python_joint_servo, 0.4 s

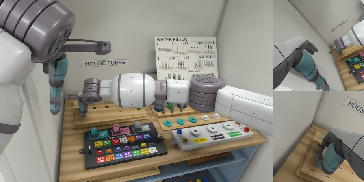R joints 105 -3 -91 57 42 -66 84, 914 250 37, 8 14 -99, 98 -17 5, 0, tips 24 46 133, 28 67 135, 8 54 88. L joints 78 72 -14 134 68 -95 38, 575 360 410, 25 9 -96, -97 9 -24, 119, tips 22 14 152, 30 -130 154, 6 -130 154. Torso joints 454. Base. Camera 132 362 650, 75 -41 -52, -44 -90 7
right.servo_j([1.826, -0.060, -1.590, 0.990, 0.742, -1.146, 1.466])
right.gripper.move(0.000)
right.move_thumb(0.024, 0.046, 0.133)
right.move_index(0.028, 0.067, 0.135)
right.move_middle(0.008, 0.054, 0.088)
left.servo_j([1.370, 1.251, -0.240, 2.337, 1.184, -1.654, 0.666])
left.gripper.move(0.119)
left.move_thumb(0.022, 0.014, 0.152)
left.move_index(0.030, -0.130, 0.154)
left.move_middle(0.006, -0.130, 0.154)
torso.move(0.454)
base.move(0.000, 0.000, 0.000)

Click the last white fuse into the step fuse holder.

right.servo_j([1.851, 0.080, -1.577, 1.270, 0.731, -1.272, 1.562])
right.move_thumb(0.025, 0.052, 0.130)
right.move_index(0.028, 0.061, 0.133)
right.move_middle(0.008, 0.054, 0.086)
left.servo_j([1.372, 1.251, -0.241, 2.337, 1.184, -1.656, 0.666])
